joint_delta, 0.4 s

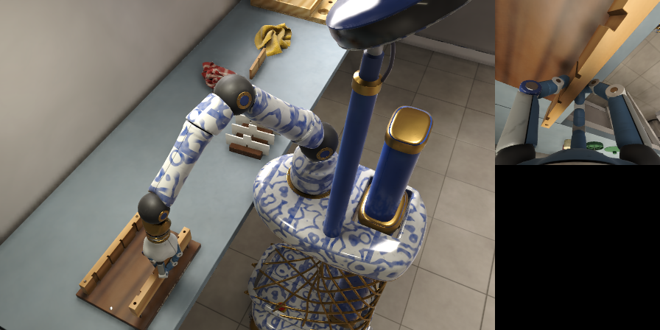R joints -41 40 27 93 -20 47 -106, 306 460 93, -1 9 -100, -100 -2 1, 12, tips 0 -22 146, 6 8 142, -6 8 142. Torso joints 582. Base. Camera -184 900 1232, 30 -58 -76, -89 -46 -1

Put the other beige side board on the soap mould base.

R498507496506495487504499t500533479i496477490m504479491 B500500500
